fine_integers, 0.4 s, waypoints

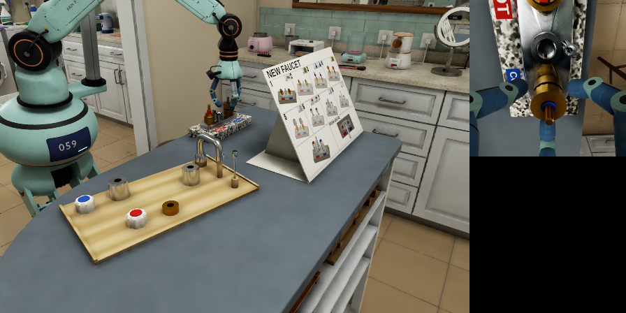R 414 394 920, -1 -1 -100, -87 49 0, 46, tips 0 -31 147, 27 16 146, -27 15 147. Camera 1140 -494 1292, -55 70 -45, 79 62 0
41375,39369,91996,15735,-27023,108,4633,0,-3139,14670,2669,1579,14611,-2705,1535,14651

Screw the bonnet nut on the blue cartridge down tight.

41358,39383,92018,25932,-17419,-9,4637,0,-3120,14666,2752,1628,14610,-2747,1509,14645
